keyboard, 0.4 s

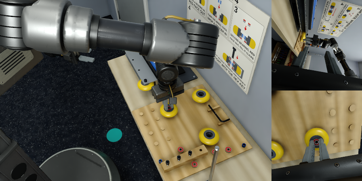R 26 818 634, 0 100 0, -93 0 -36, 13. L -297 723 875, 92 0 -40, 0 -100 -1, 46. Camera 1605, -10 74 66, 99 13 0

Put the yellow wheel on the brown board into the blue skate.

R> f6
